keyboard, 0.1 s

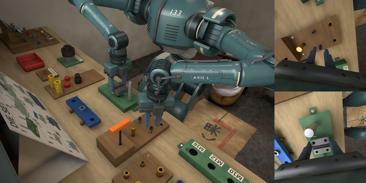R -48 514 703, 0 100 0, 75 0 66, 56. L 89 505 483, 0 100 0, 99 0 14, 26. Base. Camera 573, 4 61 79, 100 -7 0

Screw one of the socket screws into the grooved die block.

R> f1 q1 x10
